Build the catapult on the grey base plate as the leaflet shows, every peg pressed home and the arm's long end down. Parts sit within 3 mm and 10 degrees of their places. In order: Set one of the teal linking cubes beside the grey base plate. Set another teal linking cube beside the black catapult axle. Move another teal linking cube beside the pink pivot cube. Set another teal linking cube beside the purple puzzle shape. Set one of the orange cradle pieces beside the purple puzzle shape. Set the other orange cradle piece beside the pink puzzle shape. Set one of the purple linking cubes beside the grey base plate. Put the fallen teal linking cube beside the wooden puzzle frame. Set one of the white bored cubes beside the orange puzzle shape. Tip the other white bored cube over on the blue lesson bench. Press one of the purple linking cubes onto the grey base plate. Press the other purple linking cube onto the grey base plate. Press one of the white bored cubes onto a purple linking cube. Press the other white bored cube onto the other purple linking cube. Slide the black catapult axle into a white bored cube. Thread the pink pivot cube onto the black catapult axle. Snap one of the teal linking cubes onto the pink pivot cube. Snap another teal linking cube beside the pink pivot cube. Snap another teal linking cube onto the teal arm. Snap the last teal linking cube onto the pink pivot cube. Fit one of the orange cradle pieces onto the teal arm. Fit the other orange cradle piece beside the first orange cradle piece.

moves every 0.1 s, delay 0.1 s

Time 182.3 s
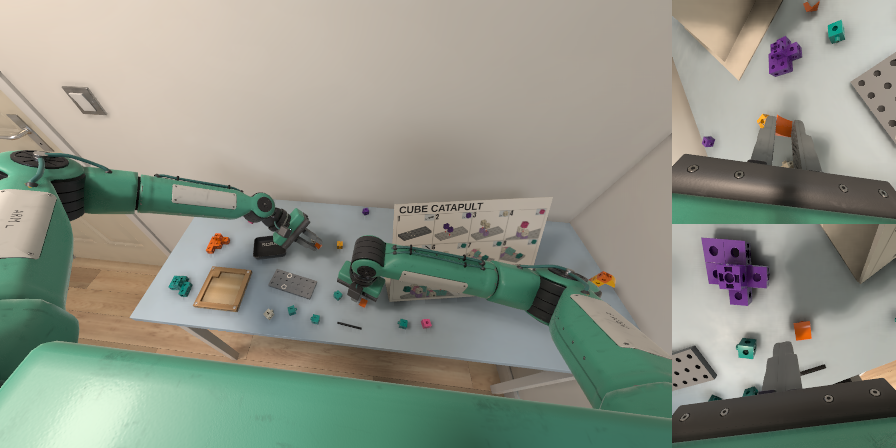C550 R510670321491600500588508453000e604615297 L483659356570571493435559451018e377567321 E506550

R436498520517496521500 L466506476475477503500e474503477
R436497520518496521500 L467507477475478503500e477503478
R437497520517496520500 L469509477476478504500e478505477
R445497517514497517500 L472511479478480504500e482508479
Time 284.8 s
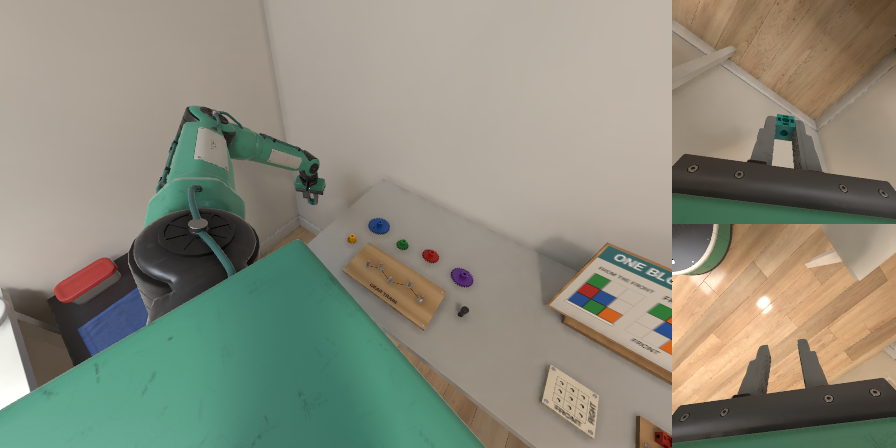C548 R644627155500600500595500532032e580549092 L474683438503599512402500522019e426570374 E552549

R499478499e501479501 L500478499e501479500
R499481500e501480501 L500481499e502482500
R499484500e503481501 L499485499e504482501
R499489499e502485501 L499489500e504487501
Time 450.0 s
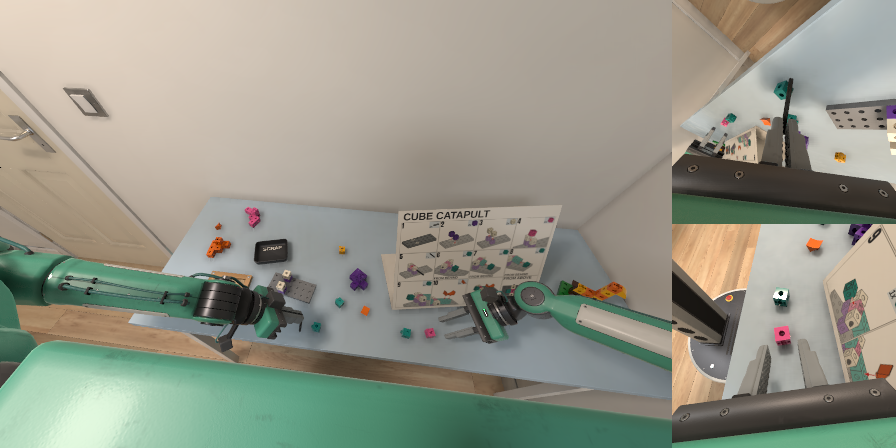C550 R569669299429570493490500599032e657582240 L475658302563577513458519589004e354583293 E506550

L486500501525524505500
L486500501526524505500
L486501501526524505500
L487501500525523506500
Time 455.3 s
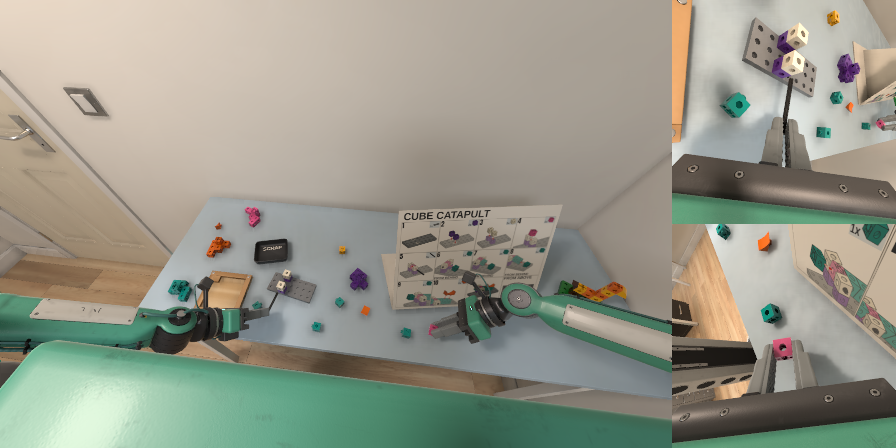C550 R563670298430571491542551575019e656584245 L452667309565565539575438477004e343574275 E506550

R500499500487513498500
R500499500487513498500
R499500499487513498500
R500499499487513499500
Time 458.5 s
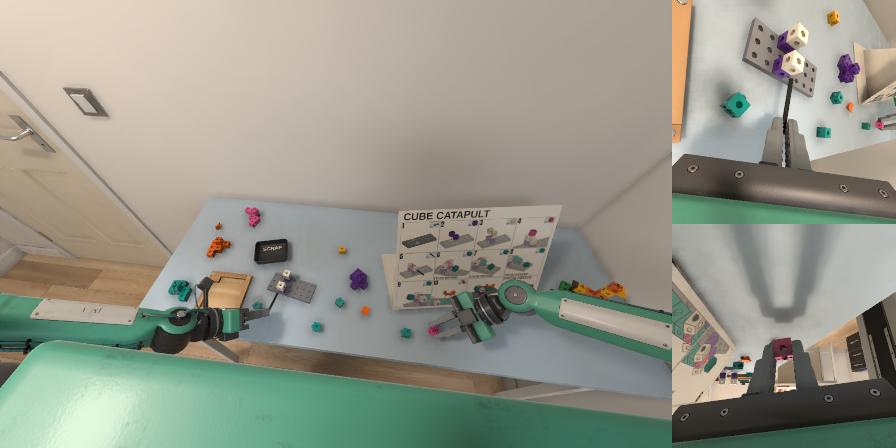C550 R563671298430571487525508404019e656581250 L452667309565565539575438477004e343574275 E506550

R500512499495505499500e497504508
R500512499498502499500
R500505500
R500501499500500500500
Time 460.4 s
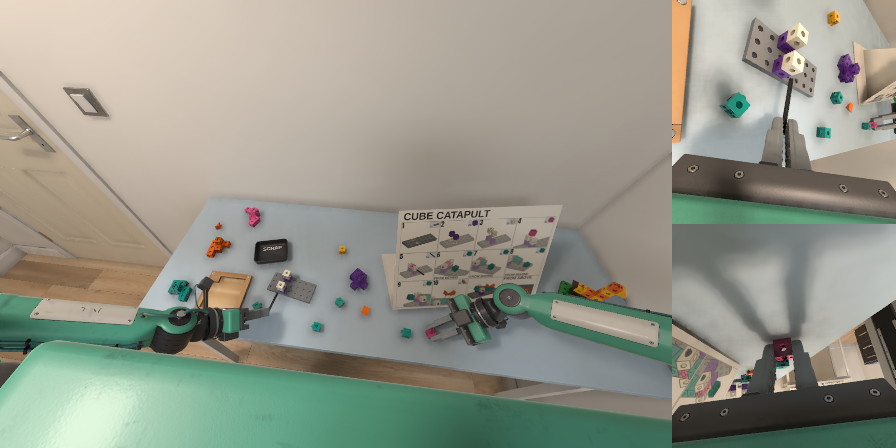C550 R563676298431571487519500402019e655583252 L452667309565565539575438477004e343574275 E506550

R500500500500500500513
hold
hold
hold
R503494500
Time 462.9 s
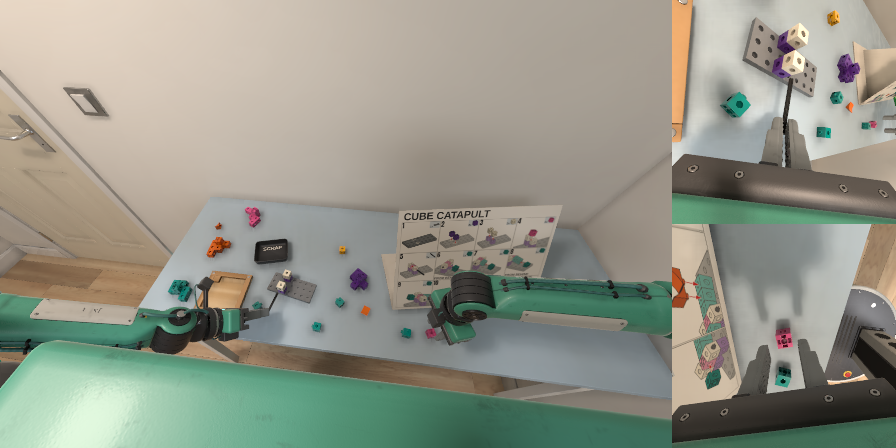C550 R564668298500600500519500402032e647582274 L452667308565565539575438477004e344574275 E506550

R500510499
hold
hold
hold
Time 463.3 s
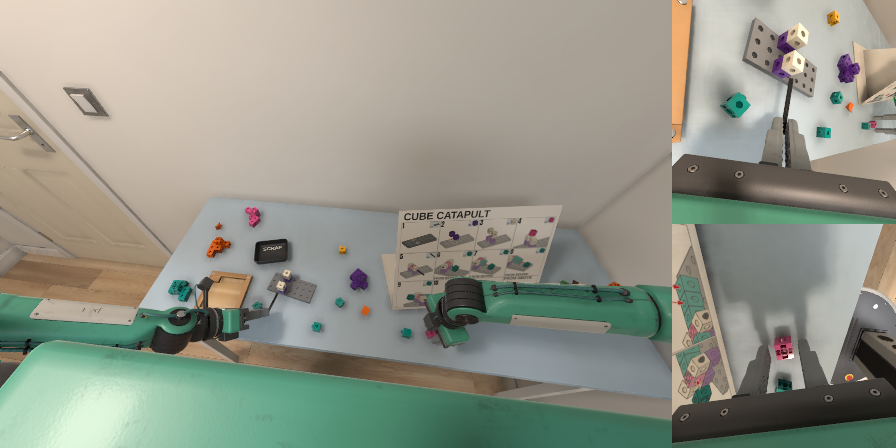C550 R564675298501600499518499402032e645585275 L452667308565565539575438477004e343574275 E506550

R501500500500500500468
hold
hold
hold
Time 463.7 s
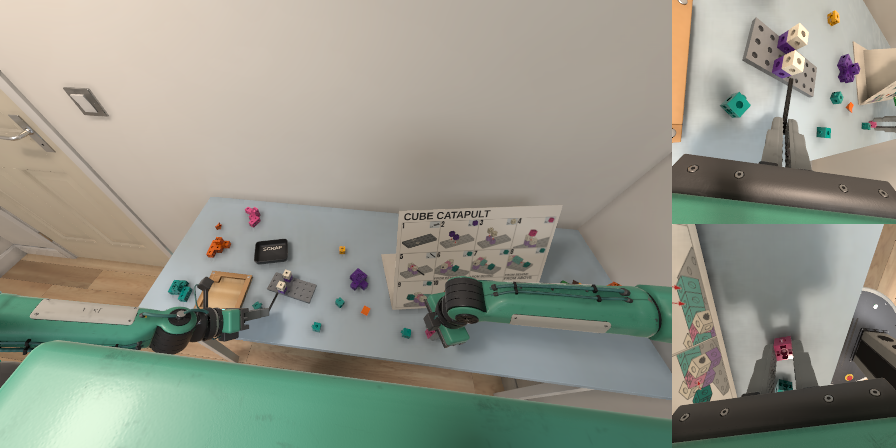C550 R564675298501600499518499402019e646585274 L452667308565565539575438477004e344574275 E506550

R500493499
R500482499
R490473502501497502500e500488506
R473470507502491505500e493490518
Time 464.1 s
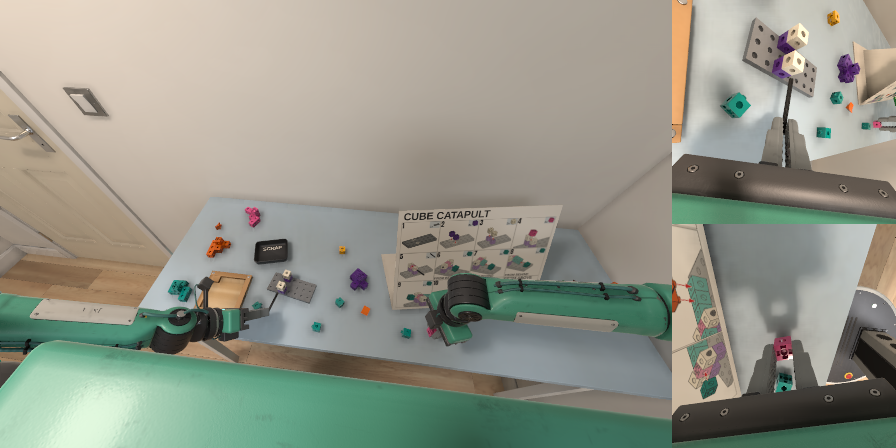C550 R563670299500600499519499402019e646583274 L452667308565565539575438477004e343574275 E506550

R457472513504487508500e485496527
R446475517505484510500e479502532
R441480519506483511500e474504535
R440484519507482512500e472505534
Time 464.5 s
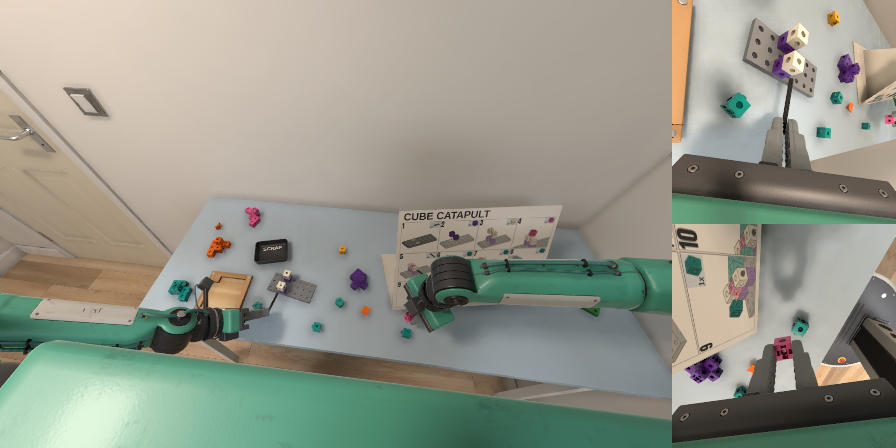C550 R543658305488599504538508408019e640581284 L452667308565565539575438477004e344574275 E506550

R440487519508482512500e469507532
R440489519509483511500e466508531
R439491519510483511500e464509529
R439493519510483511500e463510526
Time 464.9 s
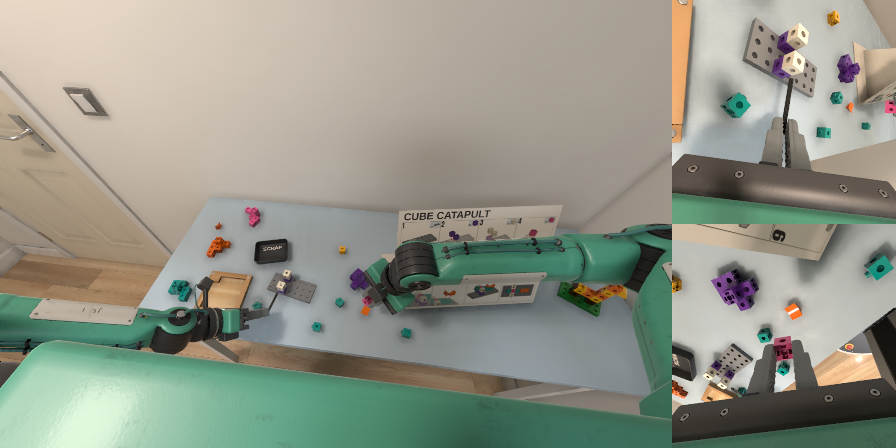C550 R520653313472596509556524421019e626584299 L452667308565565539575438477004e344574274 E506550

R439495520511483510500e462511524
R439497520512484510500e461513521
R439500519513484510500e461514518
R439502519514485510500e459513516
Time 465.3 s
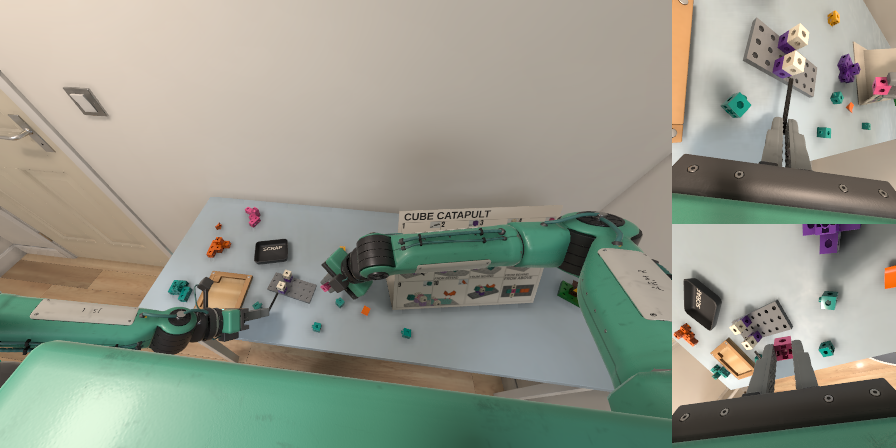C550 R490652323453587515570547446019e609588310 L452667308565565539575438477004e344574274 E506550

R443506518514486510500e462514512
R449510517514487509500e464515508
R462514513511491506500e471515504
R479516507506495504500
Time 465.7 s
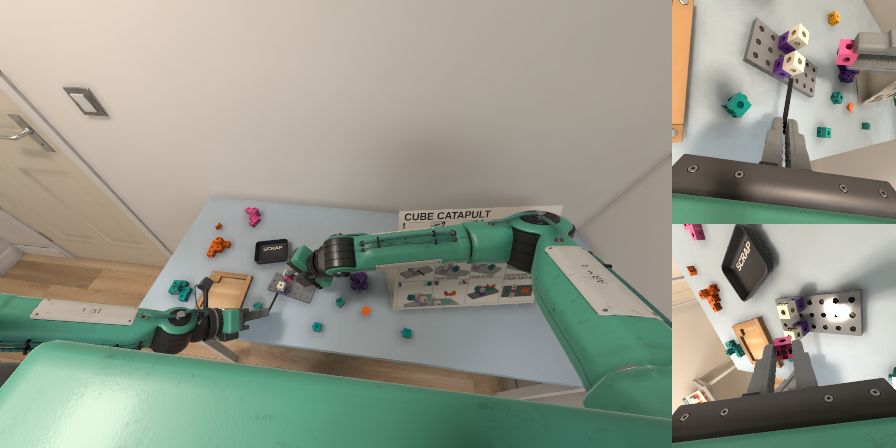C550 R466655331439577520571564472019e592594316 L452667308565565539575438477004e344574274 E506550

R492514502503498502500
hold
R501502499
R501500500
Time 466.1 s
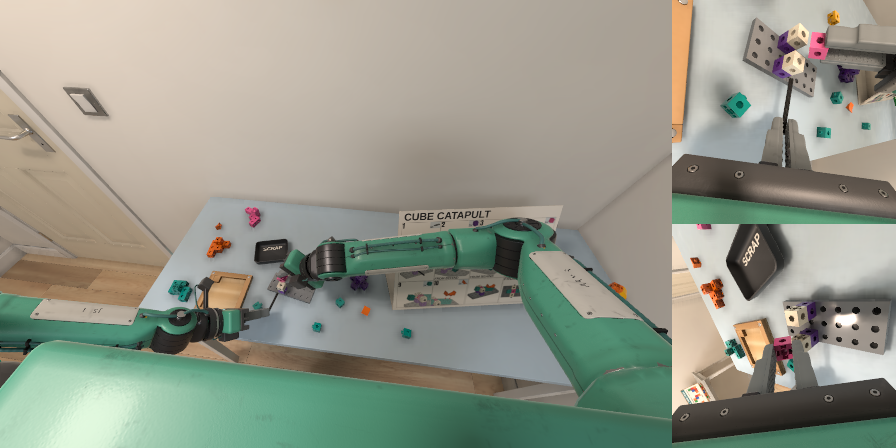C550 R461660332436574521571567477019e587598316 L452667308565565539575438477004e344574275 E506550

hold
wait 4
R502499499
hold
hold
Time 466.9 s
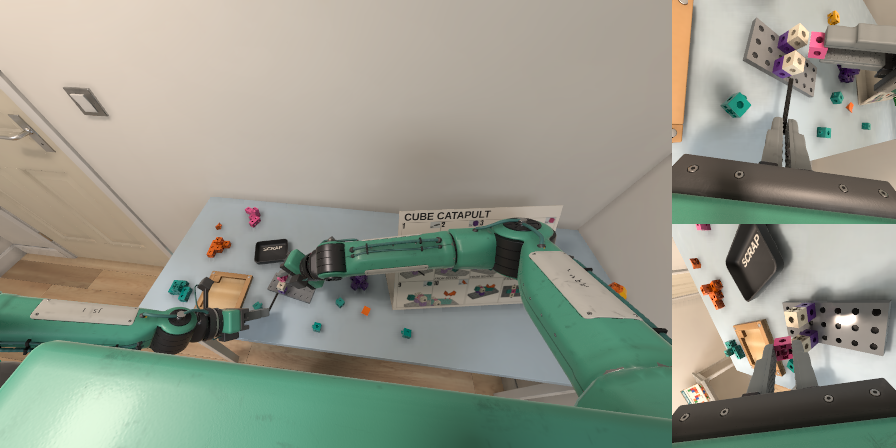C550 R462660332437574521571567477019e587599316 L452667308565565539575438477004e344574274 E506550

hold
R501501502495500501500
R501502504491500501500
R501502503494500501500
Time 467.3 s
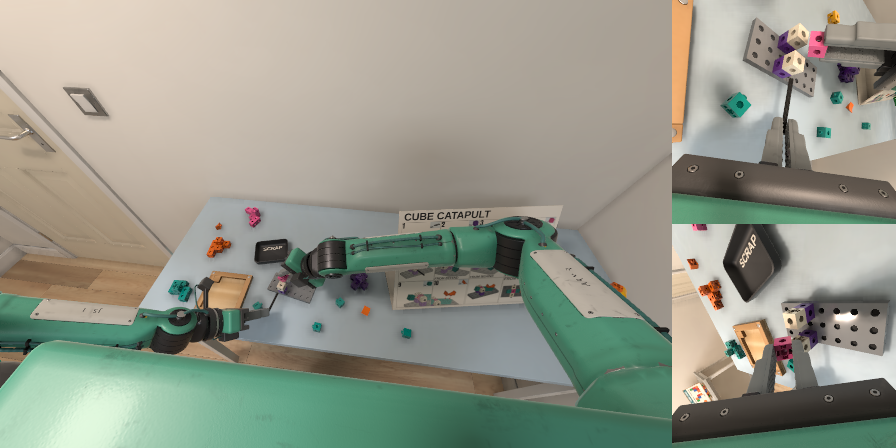C550 R462660333436575517570566473019e587598316 L452667308565564539575438477004e344574275 E506550

R501502500
hold
hold
hold
R501500500
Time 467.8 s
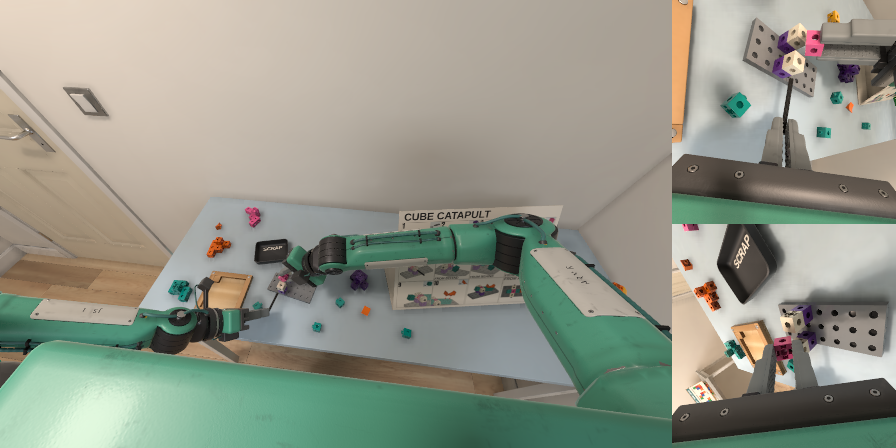C550 R462661334436575515570566471019e587597317 L452667308565565539575438477004e344574275 E506550

R501500500499501500500
hold
R501499499500500500500
hold
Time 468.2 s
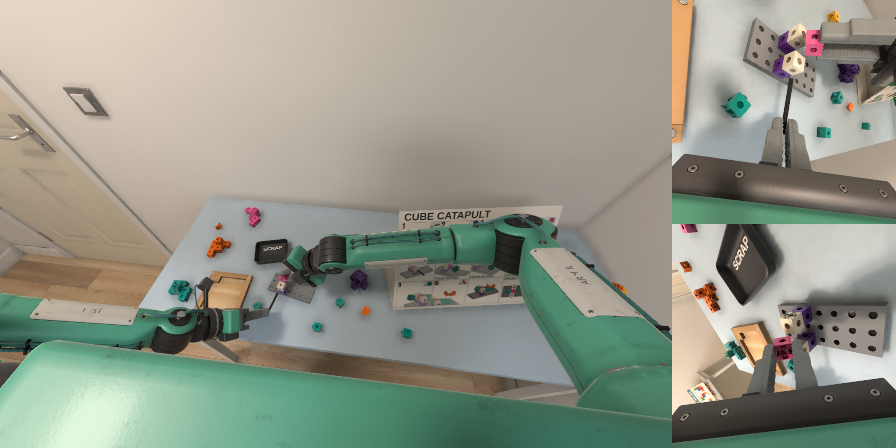C550 R462661334436575514570565470019e587597316 L452667308565565539575438477004e344574274 E506550

hold
R501500499
R501501499
R501501500
hold
R501499500
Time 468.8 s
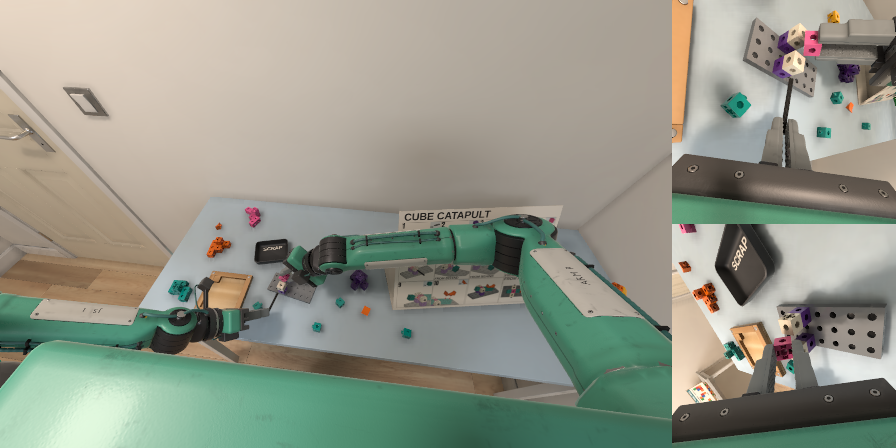C550 R462662334436575514570565470019e587597316 L452667308565565539575438477004e344574274 E506550

R501499500
R501500500502500499500
R501500499505500499500e498500501
R500500498506500499500
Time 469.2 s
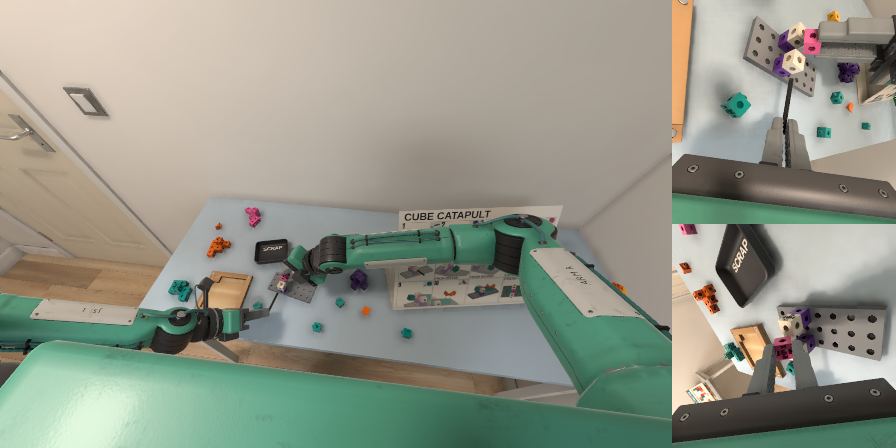C550 R462662335436576515570565471019e587597316 L452667308565565539575438477004e344574274 E506550

R500500498505500498500
R501501499504500498500
R501502499503500499500
R501503498502500500500
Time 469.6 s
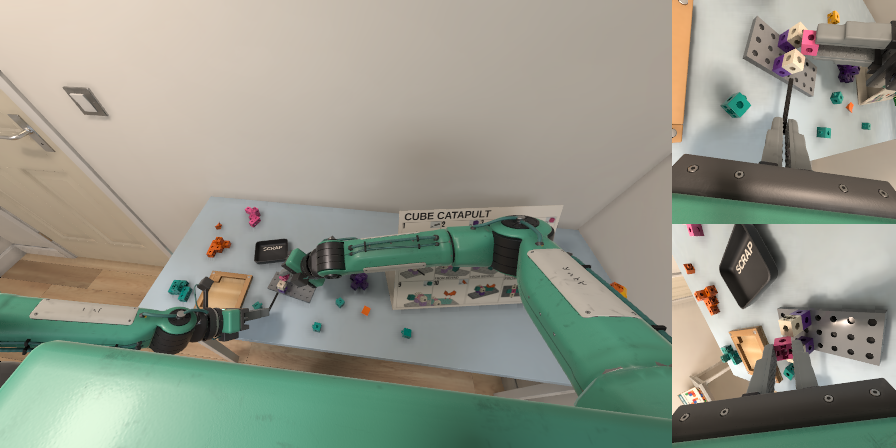C550 R462663335438576521572565476019e586598316 L452667308565564539575438477004e344574274 E506550

R500504498
R500504498
R501505498
R501507498
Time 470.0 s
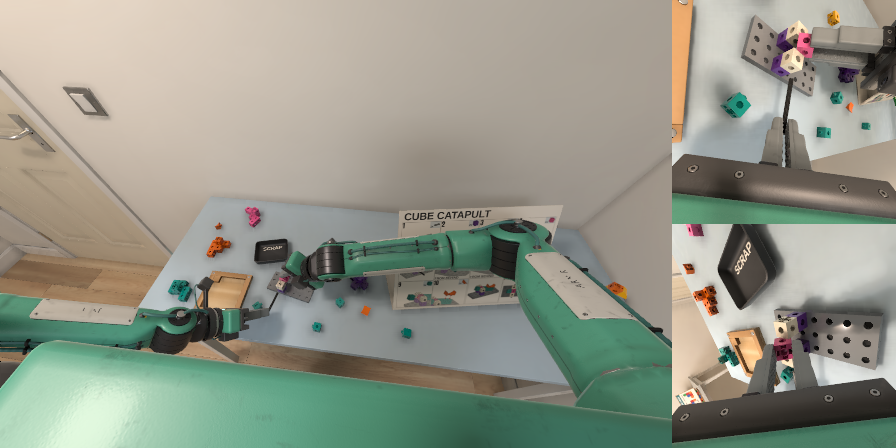C550 R462664334438575522572566477019e586600315 L452667308565565539575438477004e344574274 E506550

R501499499
hold
hold
hold
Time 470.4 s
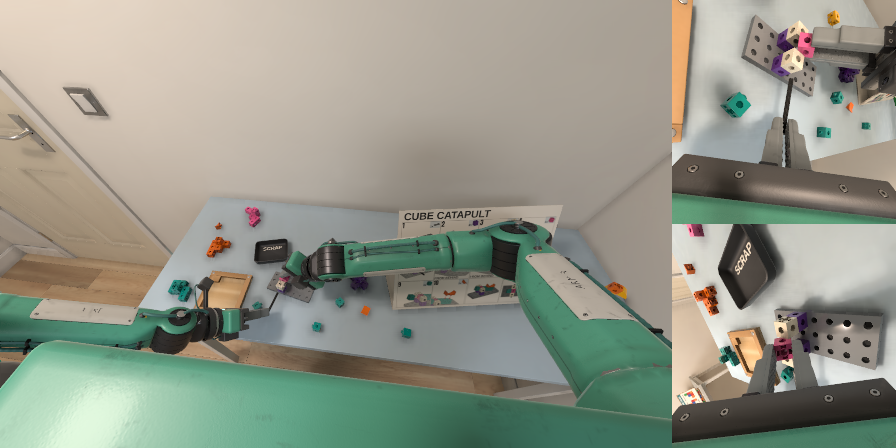C550 R462664334438575522572566477019e586600315 L452667308565565539575438477004e344574274 E506550

hold
hold
hold
hold
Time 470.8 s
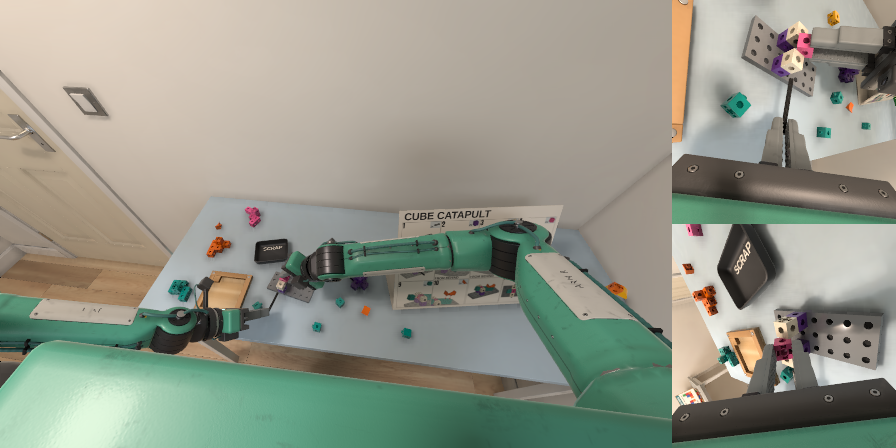C550 R462664334438575522572566477019e586600315 L452667308565565539575438477004e344574274 E506550

R500499499500501499500
hold
R499501499501501500500
R500503499
R501504499
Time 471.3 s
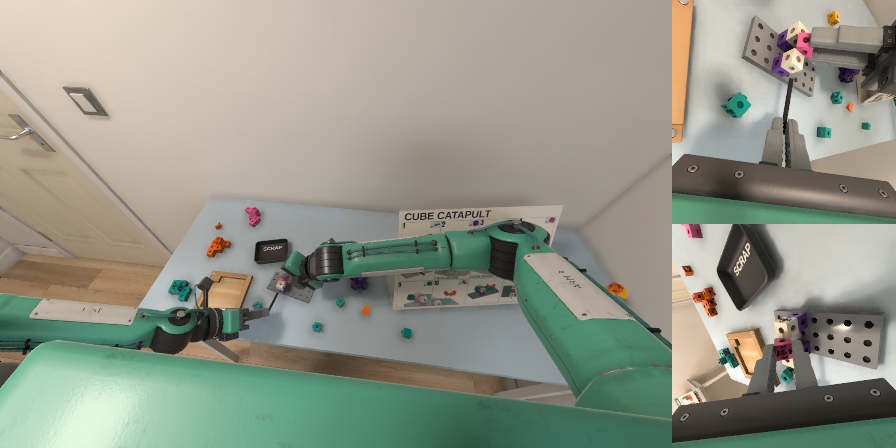C550 R462664334439576523572565476019e585600315 L452667308565564539575438477004e344574274 E506550

R501504499
R501505499
R500504499
R499502500
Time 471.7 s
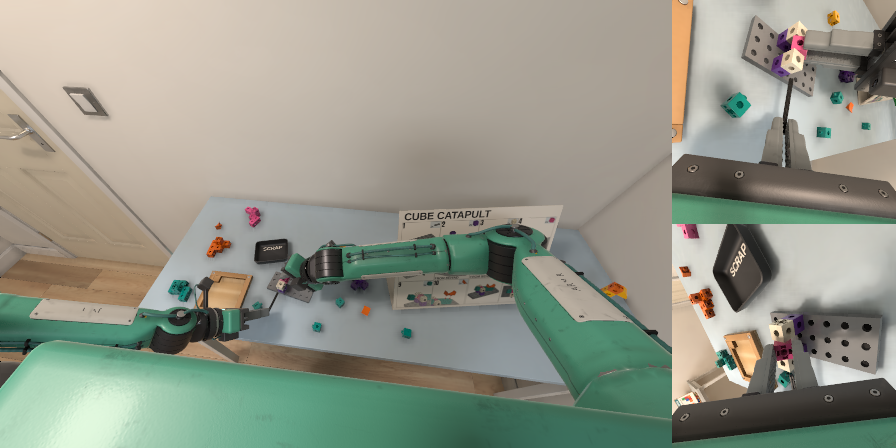C550 R462667334439576523572565476019e585602314 L452667308565565539575438477004e344574274 E506550

R499501500
R500500499
hold
hold
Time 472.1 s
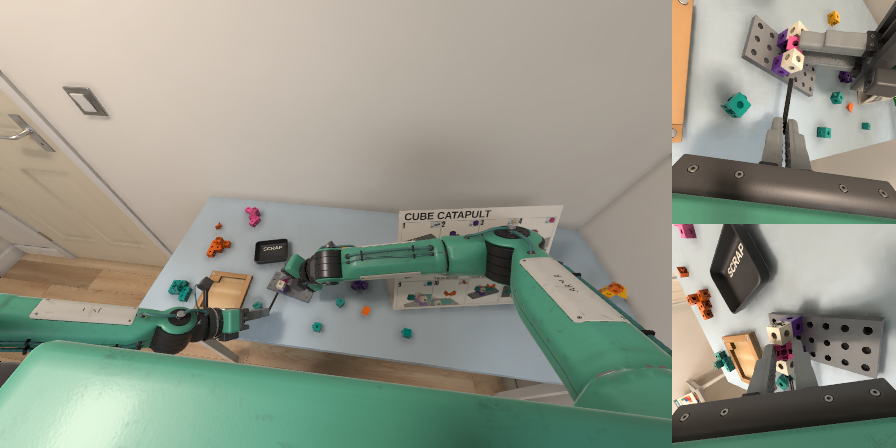C550 R461668335439576523572565476019e584603314 L452667308565564539575438477004e344574274 E506550

R500499499 L500500502500501500500
R499499499500501500500 L500500505500502500500
L501500506
L502500505
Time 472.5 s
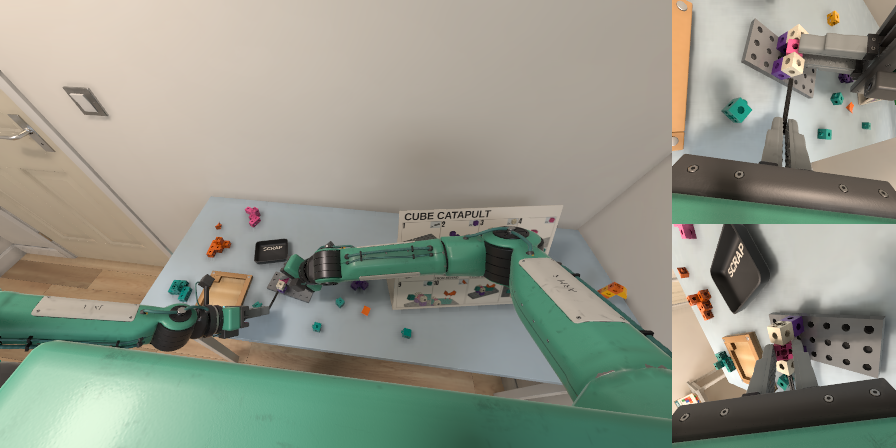C550 R461668335439576524572565476019e584603314 L452667310566564538574438476004e344574275 E506550

L502499503
hold
hold
hold
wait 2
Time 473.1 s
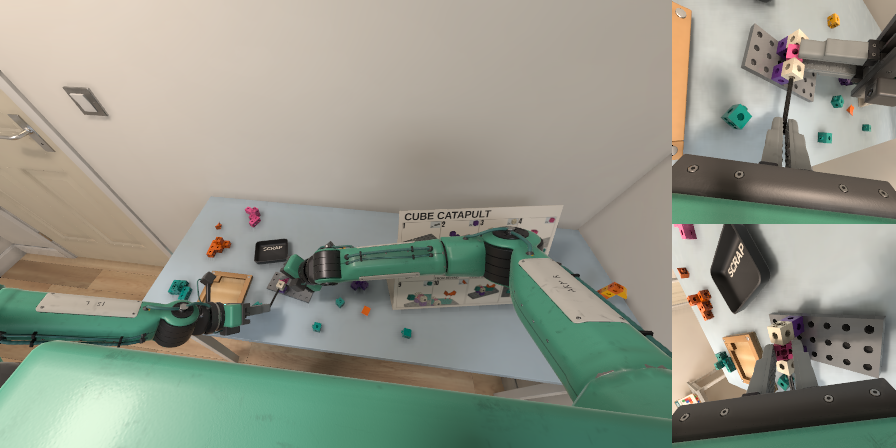C550 R461668335439576524572565476019e584603314 L452668311566564538574438476004e344574276 E506550

L502499498
hold
hold
L501499499
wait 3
L500499499
hold
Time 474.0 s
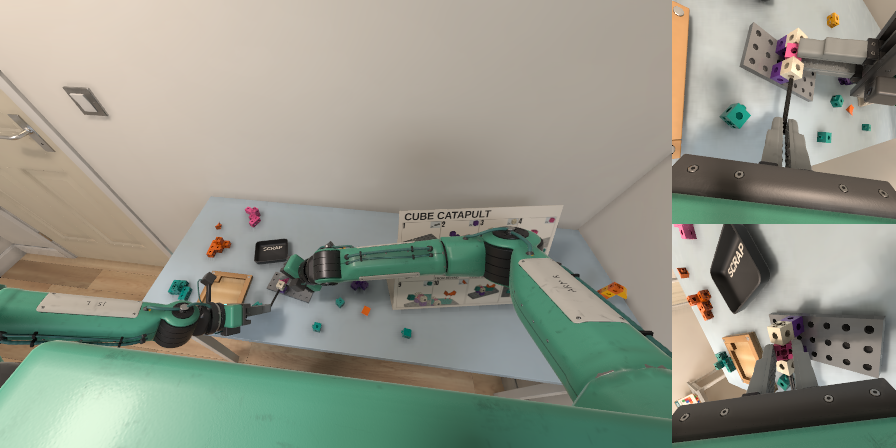C550 R461668335439576524572565476019e584603314 L453667311566564538574438476004e345574276 E506550

hold
hold
L500499499501499500500
hold
hold
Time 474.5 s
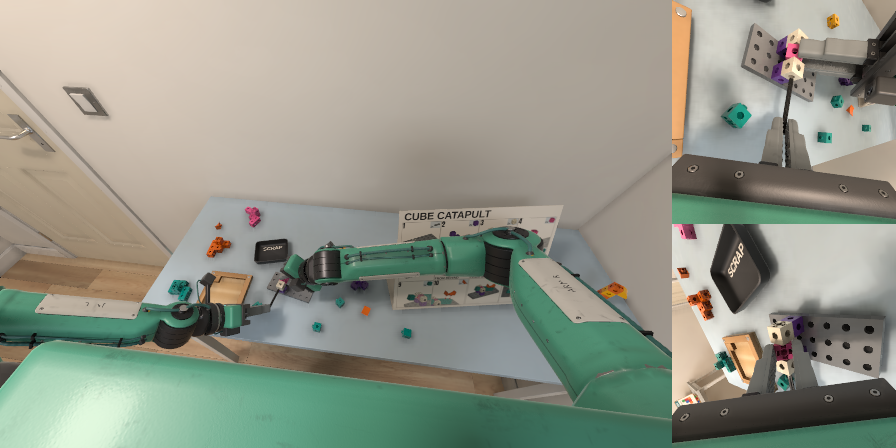C550 R461668335439576524572565476019e584603314 L452667311566564539575438476004e344574276 E506550

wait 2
L501500501
L502500503500501500500
L502499504
L502499504
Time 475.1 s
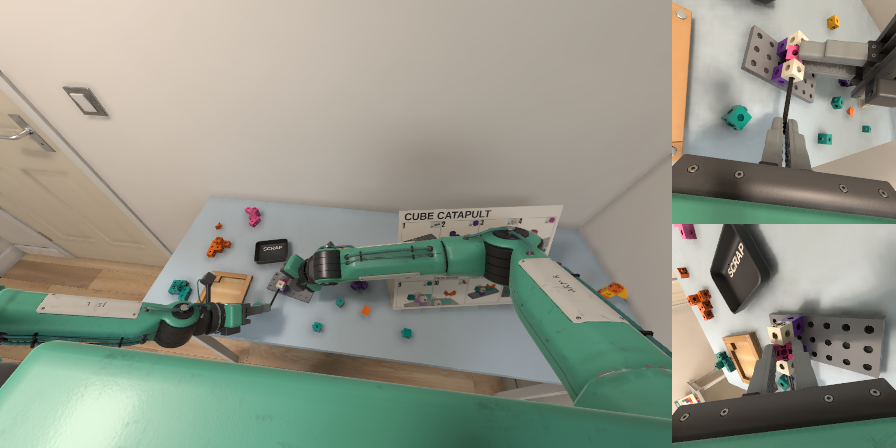C550 R461668335439576524572565476019e584603314 L452668312566564539574438476004e345574276 E506550

L503499504
L503499505
L502499505
L502499505
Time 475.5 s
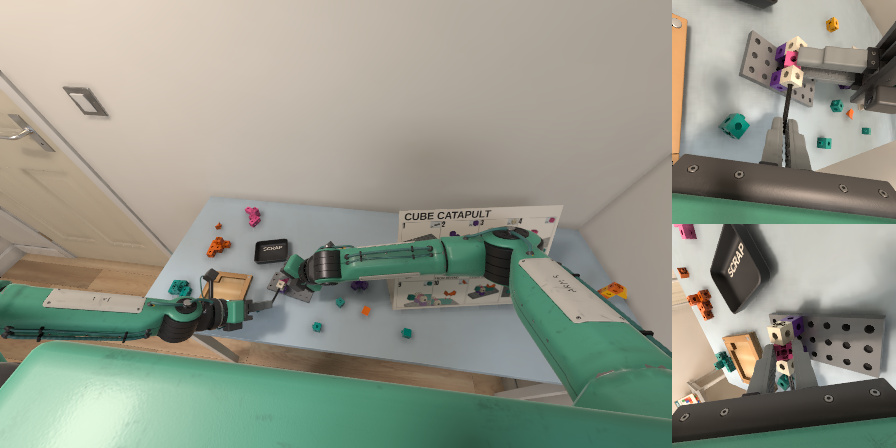C550 R461668335439576524572565476019e584603314 L453668314566564538574438476004e345574278 E506550

L503499504
L503499504
L503499505
R501499499 L503499505
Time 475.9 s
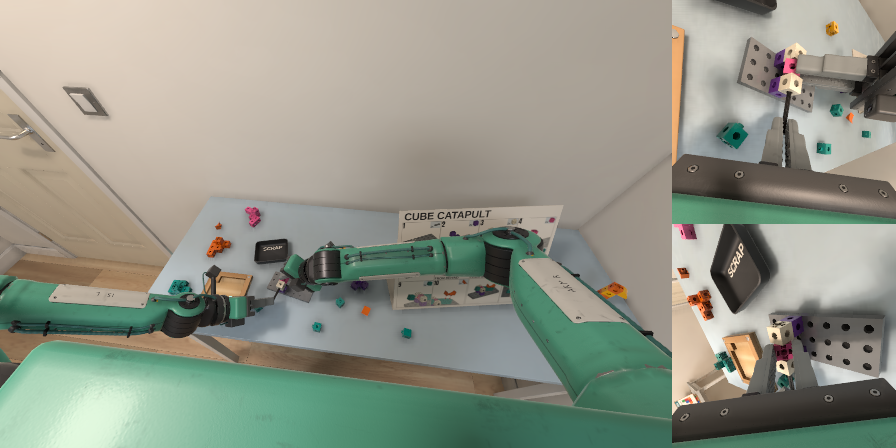C550 R461668335439576524572565476019e584603314 L454668316566564539574438475004e346574280 E506550

L502499504
L502499504
L503499505
L503499505
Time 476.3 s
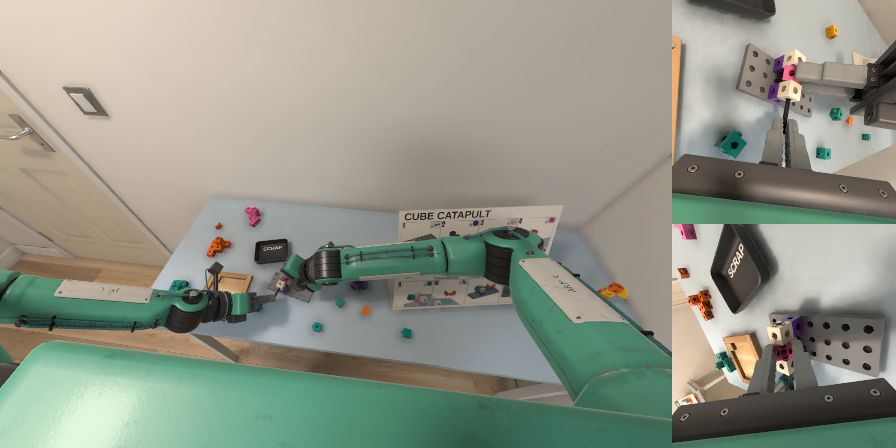C550 R461668335439576524572565476019e584603314 L455668319566564538574438475004e347574281 E506550

L503499505
L503499504
L503499504
L503499504
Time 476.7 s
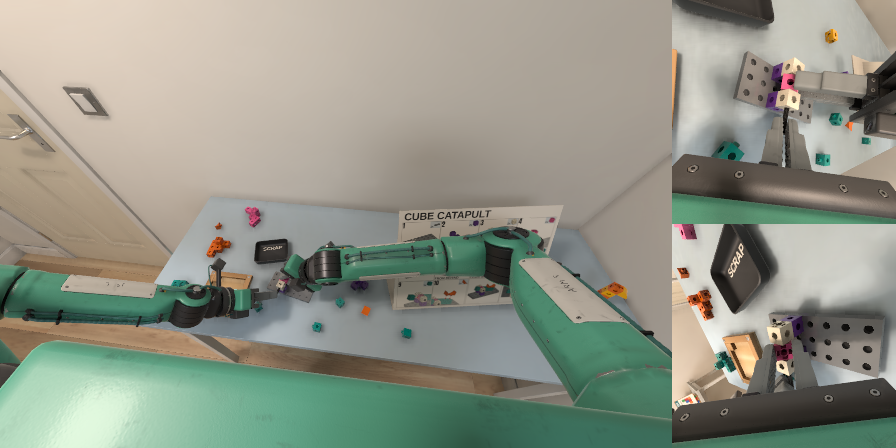C550 R461668335439576524572565476019e584603314 L456668321566564538574438475004e348574283 E506550

L503499505
L503499504
L502499503
hold
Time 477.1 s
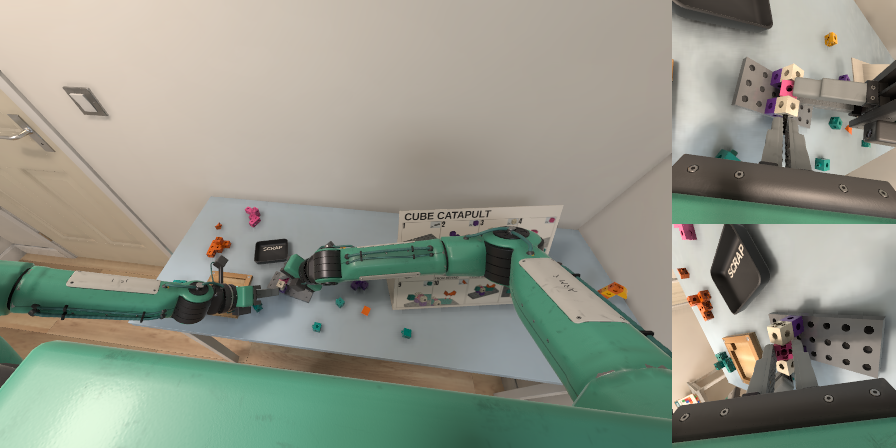C550 R461668335439576524572565476019e584603314 L456668323566564538574438475004e349574285 E506550

hold
hold
L501499499500499500511
hold
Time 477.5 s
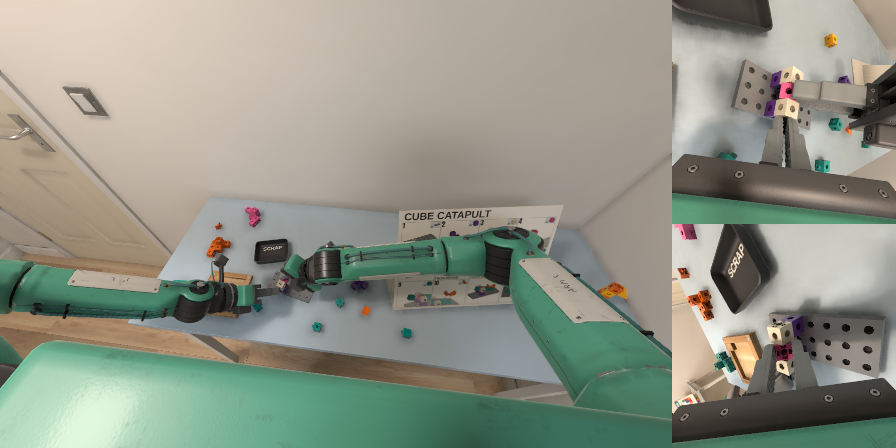C550 R461668335439576524572565476019e584603314 L456668324566564539574438476007e349574285 E506550

L501499499500500500500
hold
L499500496
L498500490
L499502486
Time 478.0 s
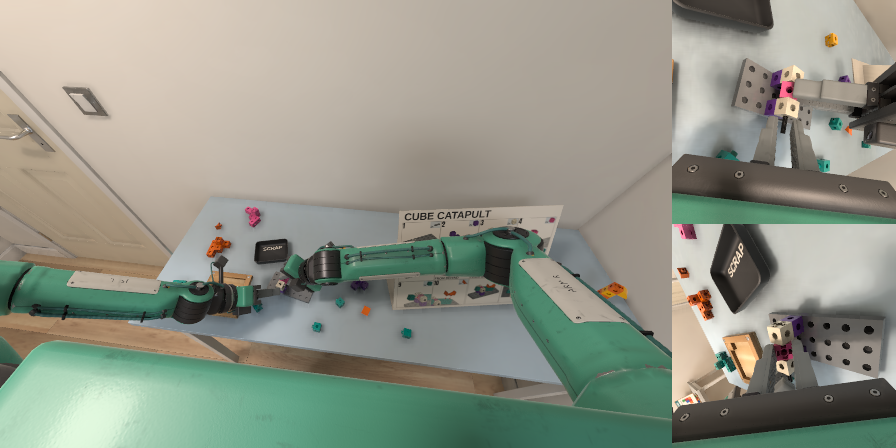C550 R461668334439576524572565475019e584603314 L456668322566564539574438476015e348575285 E506550

R501499499501500500500 L501504487
L502504491
hold
L501500498
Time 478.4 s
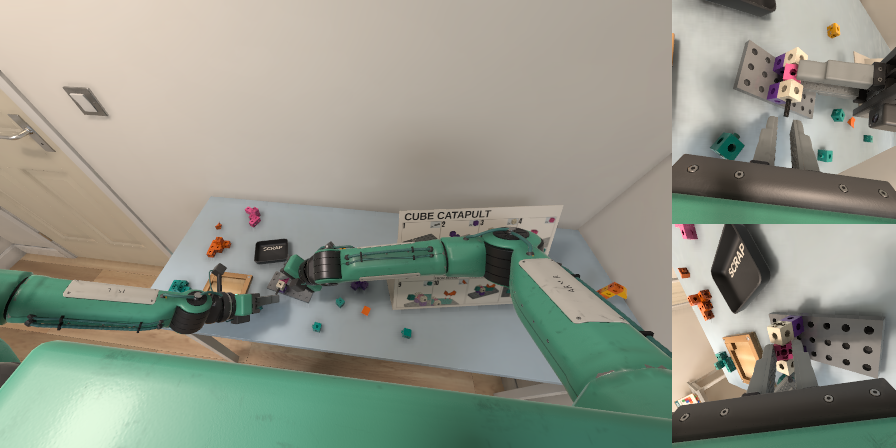C550 R461668335439576524572565476019e584604314 L456669318566564539574438476015e348576283 E506550

hold
hold
L501499499500500500485
hold
hold
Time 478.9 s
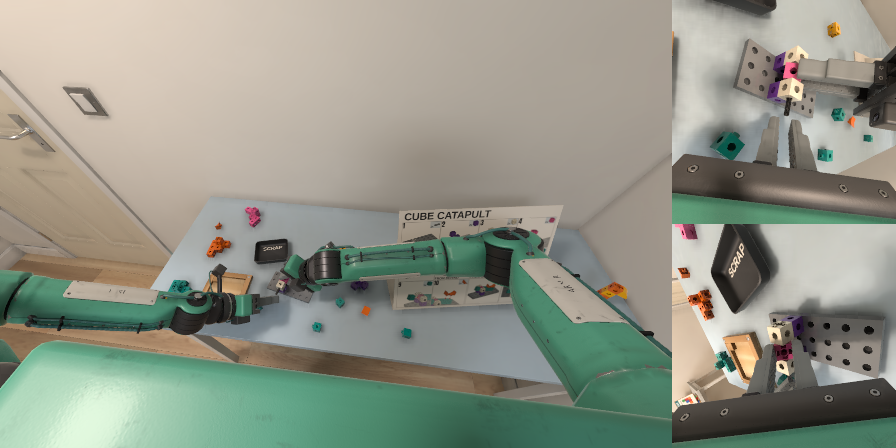C550 R461668335439576524572565476019e584604314 L456670318566564539574438476001e348577283 E506550

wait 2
L501499500
L501499502
L502499505
L503499506
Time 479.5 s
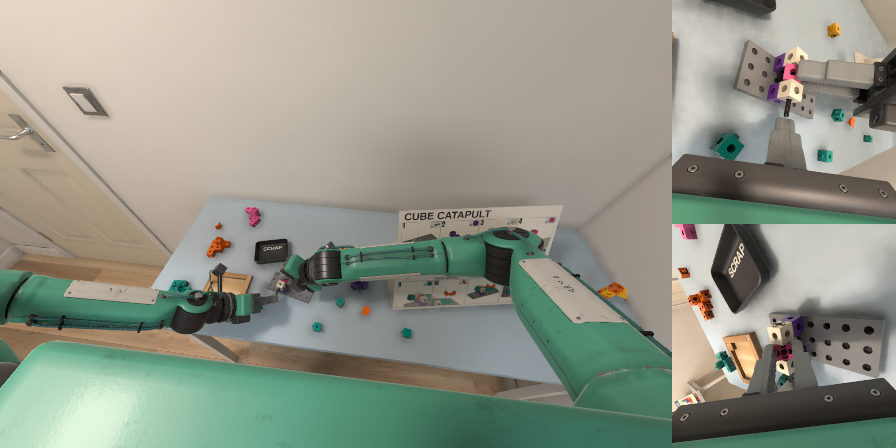C550 R461668335439576524572565476019e584604314 L456670318566564539574438476000e348577283 E506550

L504499505
L503499505
L502499505
L502499503
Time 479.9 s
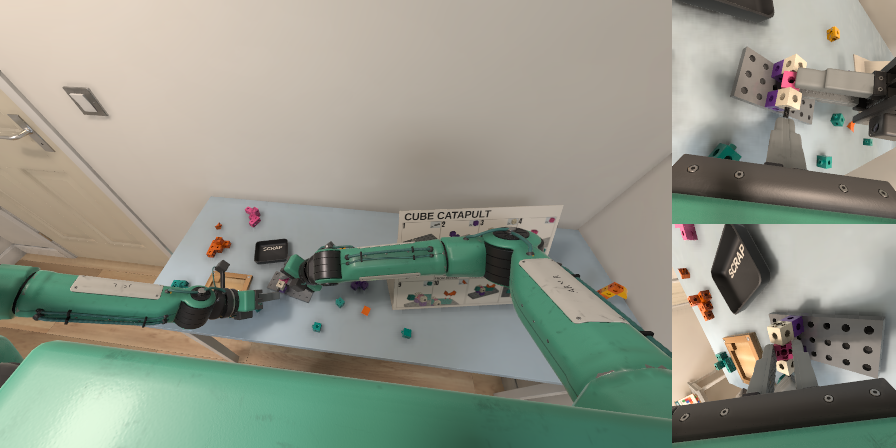C550 R461668335439576524572565476019e584604314 L457670321566564538574438476000e349577285 E506550

hold
hold
hold
R500500499500500500509 L497493492
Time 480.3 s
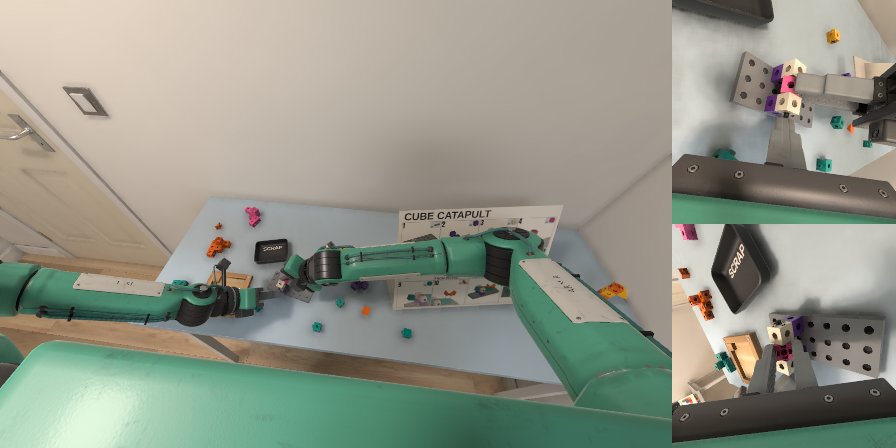C550 R461668335439576524572565476019e584604314 L458670322566564539574438476000e349577286 E506550

R500500499500500499500 L493487486500500501500
R500499499499500495500 L487479489498500503500
R500499499497500490500e483480513 L482473496497500505500e489469488
R501499500496500489500 L480474500497500506500e491470485
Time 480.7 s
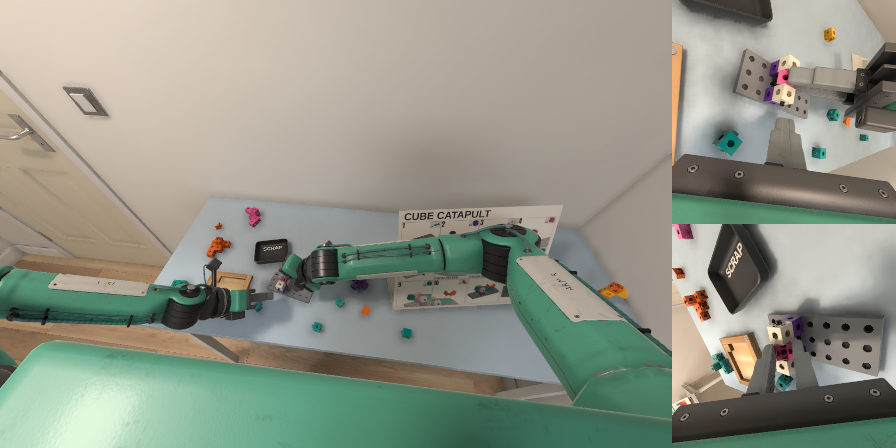C550 R461668335443579523575561475020e582602315 L453663319564567537576440477000e346571282 E506550

R501500500497500491500 L479483501496500506500e492474487
R501500499497500493500 L479490501496500506500e494481487
R501500499497500494500e492493504 L479492501496500507500e493489480
R501500499498500493500 L477492500496500507500e491497474
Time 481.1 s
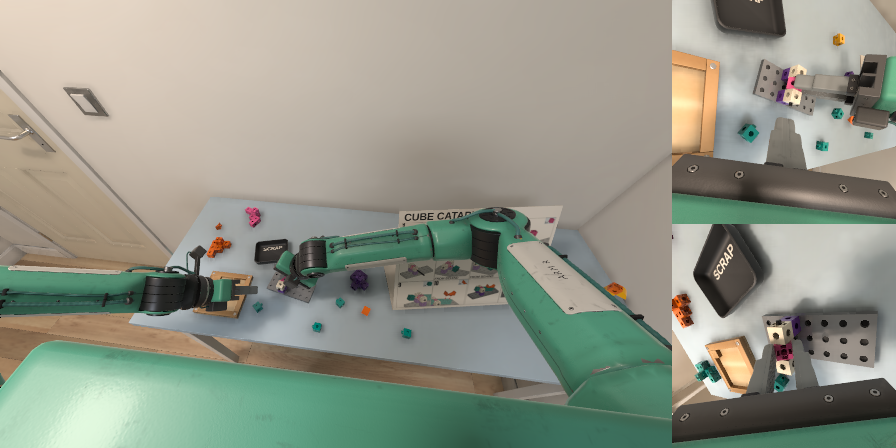C550 R461668335454587519582550472020e576596319 L443657320558574534582446480000e343561274 E506550

R500500499497500490500 L470500500494500509500e492501471
R500500499495500487509 L460509501493501511500e494504475
R500501499494500485500 L465515500494501509500e497504486
R500502499494500484500 L479516500496500506500e501502500
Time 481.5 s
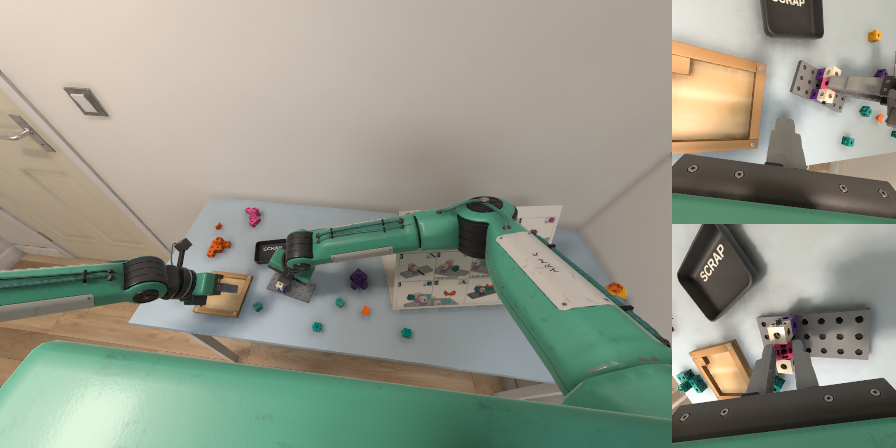C550 R461667335468594514589535470020e568591322 L428658321547584527588456484000e339560262 E506550

R500502499494500484500 L491512500498500504500e502500506
R500503499495500485500
R500502499495501485500
R500500499495501485500e467493498
